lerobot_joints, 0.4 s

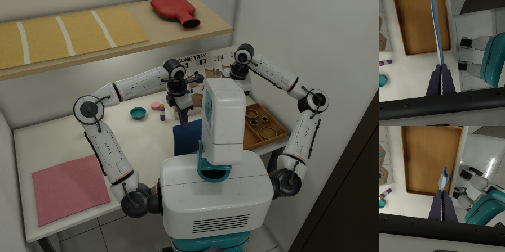R joints 123 35 -88 87 -56 105 -46, 422 -139 251, -4 14 -99, -96 -29 0, 4. L joints 141 26 -102 98 -43 87 -4, 365 46 252, 5 -16 -99, -96 -29 0, 5. Torso joints 217. Base. Camera -515 192 1085, 71 -13 -69, -15 -99 3
{"right_j1.pos": 123.4, "right_j2.pos": 34.7, "right_j3.pos": -87.9, "right_j4.pos": 87.2, "right_j5.pos": -55.7, "right_j6.pos": 105.5, "right_j7.pos": -46.3, "right_grip.pos": 3, "left_j1.pos": 141.1, "left_j2.pos": 26.0, "left_j3.pos": -102.3, "left_j4.pos": 97.6, "left_j5.pos": -42.9, "left_j6.pos": 86.5, "left_j7.pos": -3.8, "left_grip.pos": 4, "t1.pos": 216.6, "forward.pos": 0.0, "left.pos": 0.0, "turn_left.pos": 0.0}

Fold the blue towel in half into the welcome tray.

{"right_j1.pos": 128.0, "right_j2.pos": 44.9, "right_j3.pos": -95.2, "right_j4.pos": 86.8, "right_j5.pos": -56.0, "right_j6.pos": 108.8, "right_j7.pos": -58.1, "right_grip.pos": 0, "left_j1.pos": 139.2, "left_j2.pos": 10.7, "left_j3.pos": -101.0, "left_j4.pos": 85.9, "left_j5.pos": -41.8, "left_j6.pos": 83.9, "left_j7.pos": -0.9, "left_grip.pos": 5, "t1.pos": 216.4, "forward.pos": -0.1, "left.pos": 0.0, "turn_left.pos": 0.0}
